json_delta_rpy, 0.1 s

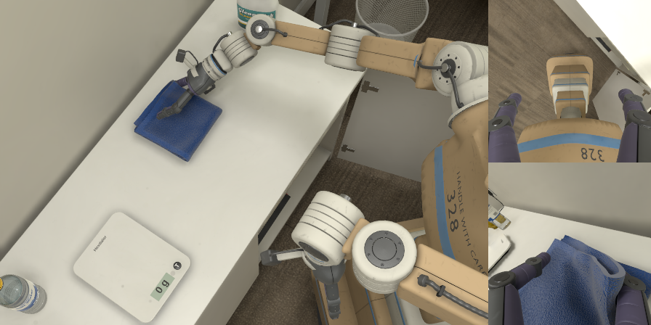R 596 -518 773, 86 22 -45, -5 -86 -52, 51, tips 0 -34 146, 0 33 147. L 362 -8 1111, -7 0 -100, 0 -100 0, 126, tips 0 75 146, 0 -74 147. Camera 490 146 1996, -5 -37 -93, -98 20 -3

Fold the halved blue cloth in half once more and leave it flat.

{"right": {"position": {"x": 1.9, "y": -2.1, "z": 5.2}, "rotation": {"roll": -0.3, "pitch": -0.3, "yaw": 0.0}}}
